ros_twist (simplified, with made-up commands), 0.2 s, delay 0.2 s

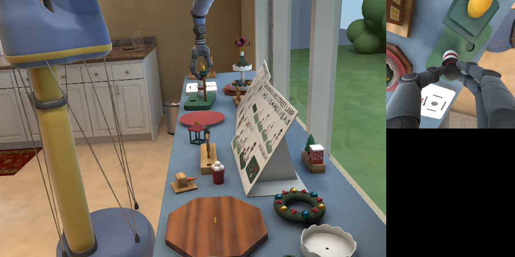R 737 57 172, -2 2 -100, -98 18 2, 22, tips 0 -23 176, 15 21 177, -15 21 178. Base. Camera -253 -1685 570, 43 83 -35, 87 -48 -8

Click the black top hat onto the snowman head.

twist: {linear: {x: -0.004, y: 0.002, z: -0.012}, angular: {x: 0.00, y: 0.00, z: 0.00}}
gripper: {position: 0.006}
thumb: {thumb_x: 0.000, thumb_y: 0.041, thumb_z: -0.027}
index: {index_x: 0.000, index_y: -0.032, index_z: -0.017}
middle: {middle_x: 0.000, middle_y: -0.032, middle_z: -0.017}
cmd_vel: {linear: {x: 0.000, y: 0.000}, angular: {z: 0.00}}
